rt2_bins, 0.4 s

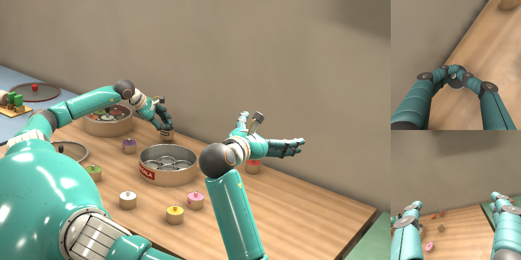R 496 -244 402, 92 40 -7, 37 -90 -22, 126, tips 0 -75 146, 12 74 147, -12 74 147. L 654 498 78, 72 -4 -69, -48 -75 -45, 0, tips 0 9 145, 12 -2 144, -12 -13 148. Base. Camera -294 -1115 935, 50 75 -42, 85 -53 6

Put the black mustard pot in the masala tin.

0 128 128 128 128 128 128 0 128 128 128 128 128 128 128 128 128 115 79 167 128 128 128 255 128 128 128 128 128 128 128 128 128 128 128 128
